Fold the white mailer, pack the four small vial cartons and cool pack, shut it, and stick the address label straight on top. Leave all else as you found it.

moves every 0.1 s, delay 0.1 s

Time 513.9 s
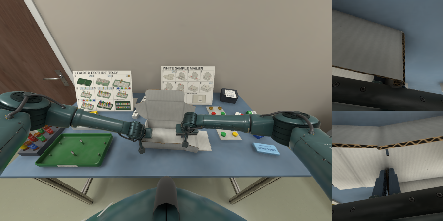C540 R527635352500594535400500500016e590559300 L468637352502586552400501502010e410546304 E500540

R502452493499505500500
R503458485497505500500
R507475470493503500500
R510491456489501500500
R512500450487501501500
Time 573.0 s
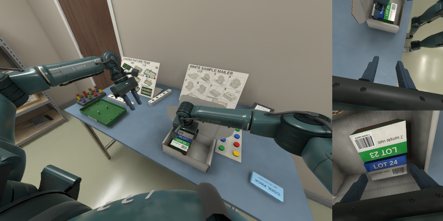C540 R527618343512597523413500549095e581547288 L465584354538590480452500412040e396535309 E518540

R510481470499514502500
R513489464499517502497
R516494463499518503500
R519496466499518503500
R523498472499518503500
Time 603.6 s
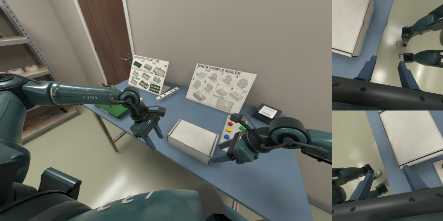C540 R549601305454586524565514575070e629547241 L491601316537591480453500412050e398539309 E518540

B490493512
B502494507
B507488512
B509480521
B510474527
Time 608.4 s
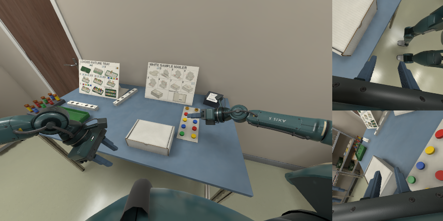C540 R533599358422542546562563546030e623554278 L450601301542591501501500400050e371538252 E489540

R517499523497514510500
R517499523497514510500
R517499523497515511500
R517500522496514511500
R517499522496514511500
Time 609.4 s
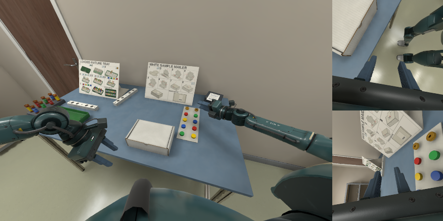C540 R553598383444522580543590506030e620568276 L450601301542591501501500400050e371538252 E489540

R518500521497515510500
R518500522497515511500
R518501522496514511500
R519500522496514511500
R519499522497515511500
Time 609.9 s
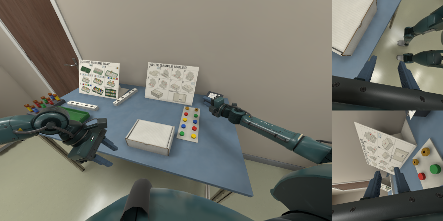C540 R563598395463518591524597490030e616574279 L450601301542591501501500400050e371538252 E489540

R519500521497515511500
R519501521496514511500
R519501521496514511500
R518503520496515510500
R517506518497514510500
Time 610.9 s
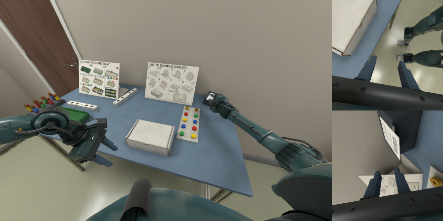C540 R581613414496521598486597478030e596588289 L450601301542591501501500400050e371538252 E489540

R500511500
hold
hold
R504500505
R507499510
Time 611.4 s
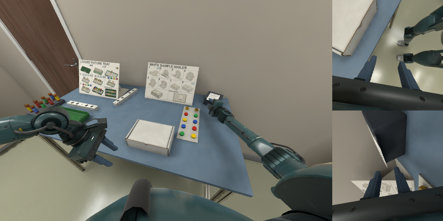C540 R581618415496521598486597478030e593590289 L450601301542591501501500400050e371538252 E489540

R509499512
R508499511500500500490
R506496509
R504493506500500500476
R503498503
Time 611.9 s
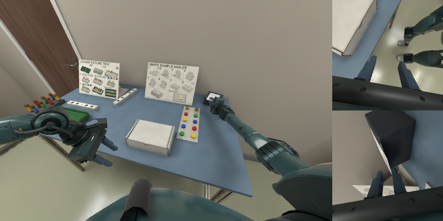C540 R585617421496521598486597479016e591587294 L450601301542591501501500400050e371538252 E489540

R501503500
R499504499
R500500500
R500491500
R500483501
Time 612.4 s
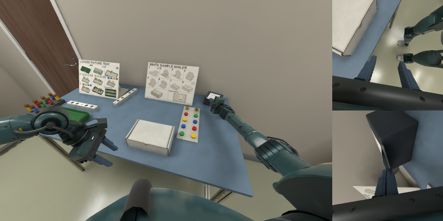C540 R585617421496521598486597478000e591586294 L450601301542591501501500400050e371538252 E489540

R500480500
R501477500
R501467500
R500457500
R500452499
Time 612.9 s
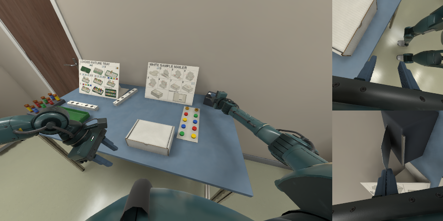C540 R585602421496521598486597479000e602574295 L450601301542591501501500400050e371538252 E489540

R500456498
R500472499
hold
R499500501
hold
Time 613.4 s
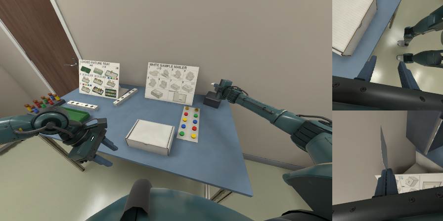C540 R585587421496521598486597478000e607565295 L450601301542591501501500400050e371538252 E489540

R500499500
hold
R491501492 L499500511500501502460
R475502478500498500500 L498501532501504506460
R465503469500497500500 L498502547501506509460
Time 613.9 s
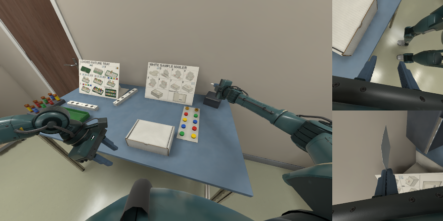C540 R582587418495521598486597479000e609566293 L450601304540592500500500400041e374538258 E489540

R462503467500497500500 L498502550501506510464
R461503467500497500500 L497502550502506510500e527494538
R460503466500496500500 L496502550502506509500e529493535
R460503466500496500500 L496502551502506510500
R460503466500496500500 L497502552502506510500
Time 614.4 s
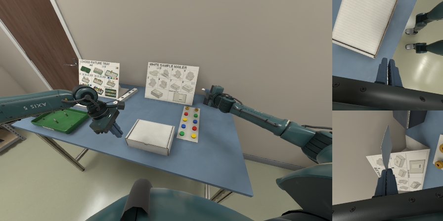C540 R561588400489521597488597478000e613570287 L448601331524597498488501401000e389535279 E489540

R460502466500496500500 L497501552502506510500
R461503467500497500500 L496502550502506510500
R462503468500497500500 L496502549502506510500
R463503469500497500500 L497502548502505509500
R465502470500497500500e491509501 L497502540502504508500
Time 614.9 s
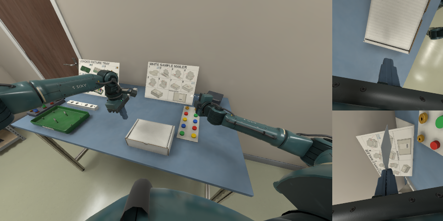C540 R540589382483521596489597477000e610575286 L446602359506600499477500403000e413537294 E489540

R462503468500496500500e488511502 L498502522501503505500
R461502466500496500500e486515503
R460503465500496500500e483518504
R461502466500497500500e480519504
R461503467500497500500e476520504
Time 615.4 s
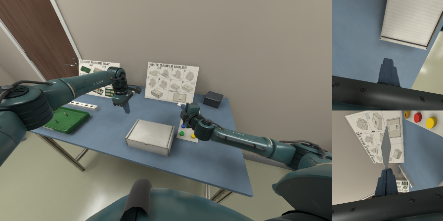C540 R519591364477521595490597476000e602584288 L446603367500600500473500404000e421538297 E489540

R461503466500496500500e474520503
R461503466500496500500e472520502 L500500500
R461502466500497500500e469521502
R461502467500497500500e467520501
R460503466500496500500e465520499
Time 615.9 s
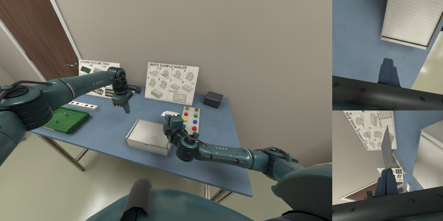C540 R498593346471521593492597475000e585596289 L446603367500600500473500404000e421538297 E489540

R461503466500496500500e465518497
R465508472500497500500e469515495
R477522491500498500500e484509494
R489530505500498500500e497505495
R497520506e503502498
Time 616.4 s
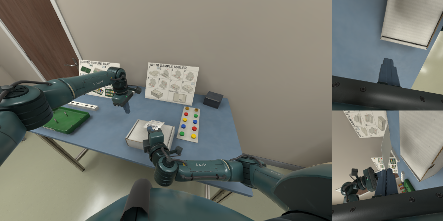C540 R481600334467522592493597475000e573603287 L446603367500600500473500404000e421539297 E489540

hold
hold
hold
R501509501
R501518501500501500500
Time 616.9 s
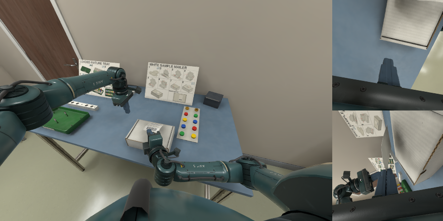C540 R480603335466521591493597475000e574603286 L446603367500600500473500404000e421538297 E489540

R500521500
R499519499
R500517499
R500514499
R500513499
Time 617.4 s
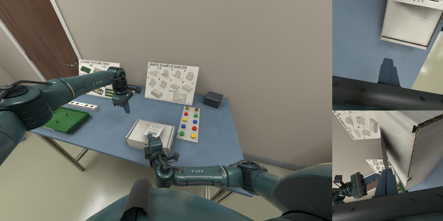C540 R480614335466521592493597475000e574605283 L446603367500600500473500404000e421538297 E489540

R500512499
R500507499
hold
hold
R500500500500500500514 L519506494
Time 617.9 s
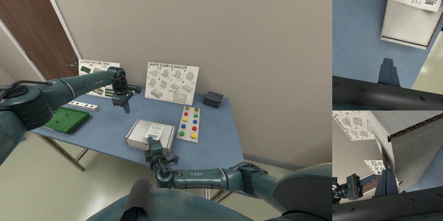C540 R480618335466521592493597475000e574605282 L446603367500600500473500404000e421538297 E489540

L539511488
R500497499 L548514484
R499497495 L546514485
R496494487e496501499 L545514485
R494491478e493504496 L545513485
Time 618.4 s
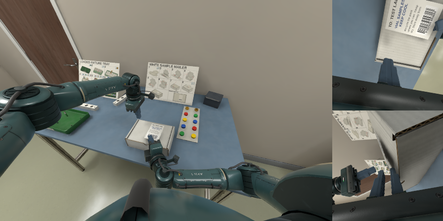C540 R480616333467521592493597475014e573606282 L466610360500600500473500404000e428540299 E489540

R493486472e490506493 L545514485
R492480469500500500540e487507492 L541516487500501500500
R490471468500500500540e482507493 L527518491
R490464468500500500540e477507494 L510518497
R491462471500500500535e475506495 L501518500
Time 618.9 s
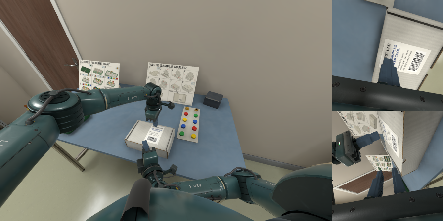C540 R475605317466521592493597475029e565609278 L485618354499600500472500404000e437545300 E489540

R495473482e482503497 L500517500500500499500
R499490494 L500511500
R500499501
L500511499
hold
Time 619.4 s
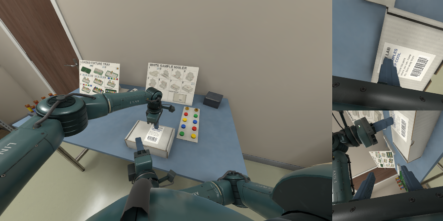C540 R474596311466521592493597475059e560610278 L486621355500600501473501404000e438547301 E489540

hold
hold
R500501503
hold
R500501503
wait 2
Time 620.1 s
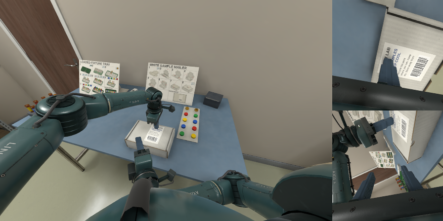C540 R474596312466521592493597475059e561610278 L486621355500600501473501404000e438547301 E489540

hold
L500498494499502500500
L499486488499503500500
L495485477
L491494468
L492506477
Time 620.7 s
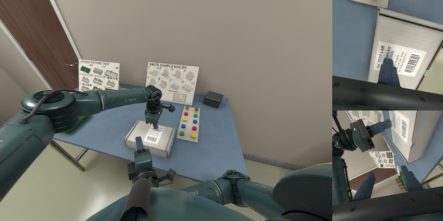C540 R473596311466521592493597475059e560610278 L484617347500600501470500405000e428542299 E489540

L497512493
L500514500
L500513500
L500508500
L500505500
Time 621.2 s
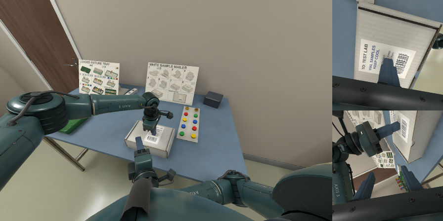C540 R474596312466521592493597475059e561610278 L483622343500600501470501405000e428544299 E489540

L500495499499501500500
L499485497
L494485484
L490495471
L493506478e484495495
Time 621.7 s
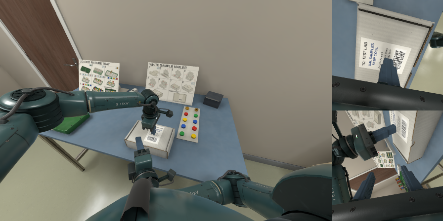C540 R473596311466521592493597475059e560610278 L481617338500600500469500405000e421540297 E489540

L497512492e497500499
L500515499e503506502
L500514500
L500508500
L500504500
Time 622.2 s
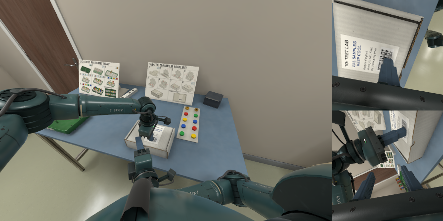C540 R474596312466521592493597475059e561610278 L480622335500600501470501405000e421541298 E489540

L499486500
L494466501499500500540
L480459504500500500540
L465466505500500500540
L456473507500500500540
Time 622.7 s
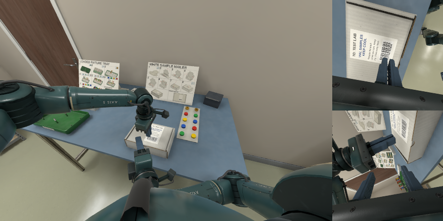C540 R473596311466521592493597475059e560610278 L474609335500600500470500405013e413533294 E489540

L454475508500500500540
L454475508500500500540
L456475507500500500535
L455475507
L458477507
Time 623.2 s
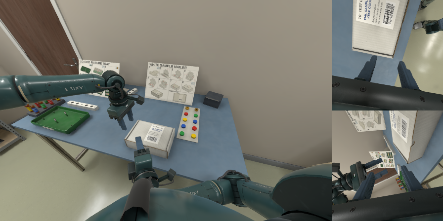C540 R474596311466521592493597475059e561610278 L450595339501600501470501405058e398527285 E489540

L473486504
hold
L500500500
hold
hold
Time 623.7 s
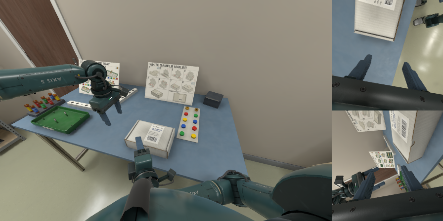C540 R474596311466521592493597475059e560610278 L441590340500600500470500405071e395526282 E489540

hold
hold
hold
hold
hold
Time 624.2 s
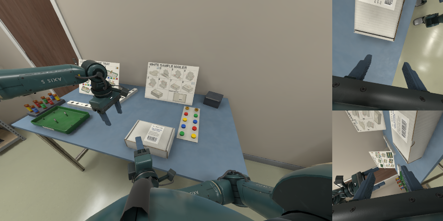C540 R474596311466521592493597475059e560610278 L441590340500600500470500405071e395526282 E489540

hold
hold
hold
hold
hold
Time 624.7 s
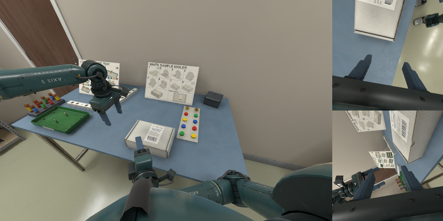C540 R474596311466521592493597475059e560610278 L441590340500600500470500405071e395526282 E489540

done
